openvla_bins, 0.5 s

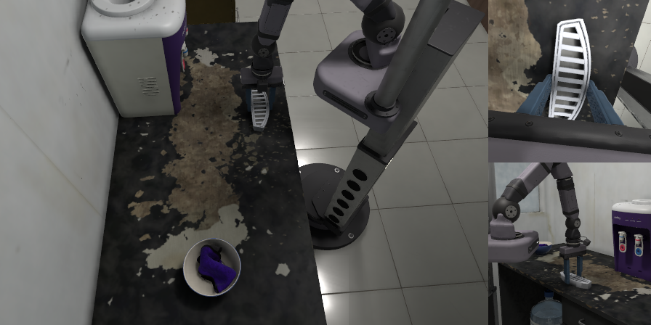R 55 -198 1242, 0 51 86, 100 -7 4, 63. Camera 989, 0 -51 -86

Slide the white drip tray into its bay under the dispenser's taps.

77 89 151 127 129 128 117
